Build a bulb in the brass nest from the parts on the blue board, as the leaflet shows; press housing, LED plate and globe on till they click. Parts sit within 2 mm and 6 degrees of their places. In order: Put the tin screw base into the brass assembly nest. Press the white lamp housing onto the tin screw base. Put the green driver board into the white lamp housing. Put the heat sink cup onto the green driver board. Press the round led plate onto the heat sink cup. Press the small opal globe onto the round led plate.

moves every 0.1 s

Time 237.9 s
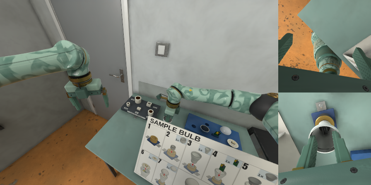C537 R546623340500600500547500588028e604553299 L451575322501600500599500514110e392527279

hold
hold
R500499499
hold
R500500500
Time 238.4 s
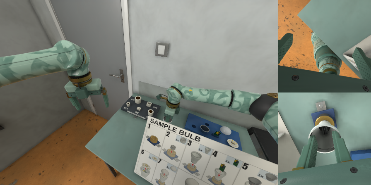C537 R546623340500600500547500588028e604553299 L451575322501600500599499514110e392527279

R500502500
R500504499
R500506499
R500508500
R501510500
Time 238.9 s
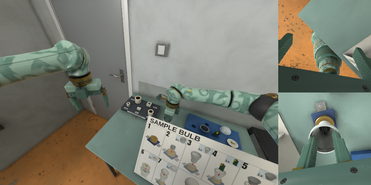C537 R546623341500600500547500588028e604554300 L451575323501600500599499514110e392527280

R501511499
R501511499500500499500
hold
hold
R501505500
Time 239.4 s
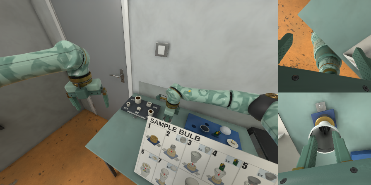C537 R546624341500600501547499588028e604554300 L451575323501600500599499514110e392527280

R502500500499500500492
R501500499
hold
R500501500501500500500
R501499500
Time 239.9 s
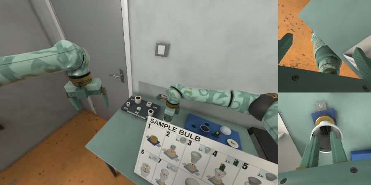C537 R546623340500600500547500588021e604553300 L451575322501600500599499514110e392527280

R501493500
R500484500
R501469499
R506459498
R522466494500501500500
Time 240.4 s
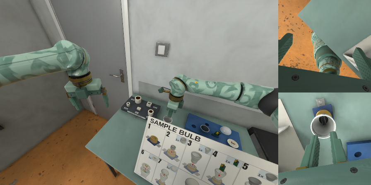C537 R549609340500600501547499588020e606547299 L451575322501600500599499514110e392527279

R539482490
R549497489500502500500
R552506488499503500500
R551510488
R551511488500502499500
